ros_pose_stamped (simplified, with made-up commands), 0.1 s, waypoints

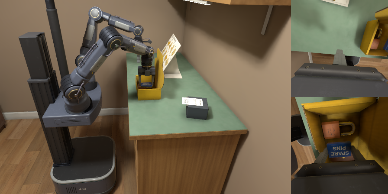R 488 -8 63, 0 0 -100, 100 0 0, 74. L 459 238 141, 0 0 -100, -1 -100 0, 0. Base. Camera 330 -1160 626, 12 86 -50, 99 -12 2
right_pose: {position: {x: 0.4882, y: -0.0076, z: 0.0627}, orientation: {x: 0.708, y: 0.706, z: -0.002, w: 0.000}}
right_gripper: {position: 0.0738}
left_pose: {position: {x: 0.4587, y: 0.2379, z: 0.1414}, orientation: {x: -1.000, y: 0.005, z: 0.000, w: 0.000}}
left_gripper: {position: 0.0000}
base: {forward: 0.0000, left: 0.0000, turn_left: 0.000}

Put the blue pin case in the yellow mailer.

right_pose: {position: {x: 0.4881, y: -0.0084, z: 0.0216}, orientation: {x: 0.708, y: 0.706, z: -0.002, w: 0.000}}
right_gripper: {position: 0.0640}
left_pose: {position: {x: 0.4587, y: 0.2371, z: 0.1421}, orientation: {x: -1.000, y: 0.005, z: 0.000, w: 0.001}}
base: {forward: -0.0001, left: 0.0001, turn_left: 0.001}
